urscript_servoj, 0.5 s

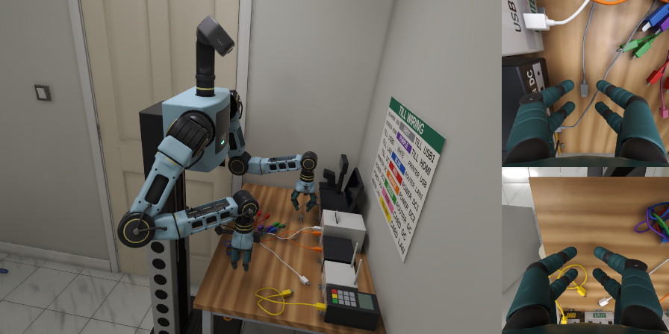R joints -30 34 -10 139 23 -99 -58, 246 -234 98, 0 0 -100, 0 100 0, 23, tips 19 -19 131, 19 20 131, -19 19 131, -19 -20 131. L joints 9 0 -5 98 0 -107 6, 439 202 82, 0 0 -100, -100 -1 0, 30, tips 18 23 131, 19 -24 131, -19 -24 131, -19 23 131. Torso joints 869. Base. Camera 364 -1015 798, -13 90 -41, 98 17 6
servoj([-0.5184, 0.5952, -0.1826, 2.4285, 0.4044, -1.7350, -1.0173]) # right
rq_move(204) # right
set_thumb([0.019, -0.019, 0.131]) # right
set_index([0.019, 0.020, 0.131]) # right
set_middle([-0.019, 0.019, 0.131]) # right
set_ring([-0.019, -0.020, 0.131]) # right
servoj([0.1547, -0.0084, -0.0954, 1.7118, 0.0050, -1.8658, 0.1066]) # left
rq_move(186) # left
set_thumb([0.018, 0.023, 0.131]) # left
set_index([0.019, -0.024, 0.131]) # left
set_middle([-0.019, -0.024, 0.131]) # left
set_ring([-0.019, 0.023, 0.131]) # left
set_torso([0.869])
set_base([0.000, 0.000, 0.0000])

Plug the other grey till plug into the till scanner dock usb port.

rq_move(203) # right
set_thumb([0.019, -0.020, 0.131]) # right
set_ring([-0.019, -0.019, 0.131]) # right
servoj([0.1447, -0.0107, -0.0962, 1.6487, 0.0047, -1.7933, 0.1112]) # left
rq_move(205) # left
set_thumb([0.018, 0.018, 0.130]) # left
set_index([0.019, -0.017, 0.130]) # left
set_middle([-0.019, -0.017, 0.130]) # left
set_ring([-0.019, 0.016, 0.130]) # left
set_base([0.000, 0.000, -0.0004])
